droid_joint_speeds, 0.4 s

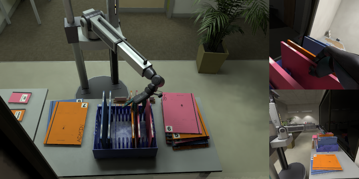R joints -26 86 255 129 89 -57, 801 180 247, 38 -15 -91, 2 -99 17, 9, tips 18 40 121, 19 67 123, 4 61 123, -17 142 93, -38 121 81. Torso joints 713. Base. Camera 1531 -55 1359, -63 17 -76, 23 97 3

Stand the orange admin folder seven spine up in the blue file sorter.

[0.00, 0.09, -0.005, 0.00, 0.05, -0.07, 0.65, -0.008, -0.062, 0.003, 0.003, -0.013, -0.003, 0.000, 0.000, 0.000, 0.012, -0.107, 0.067, 0.024, -0.059, 0.049, 0.000, 0.000, 0.000, 0.000]
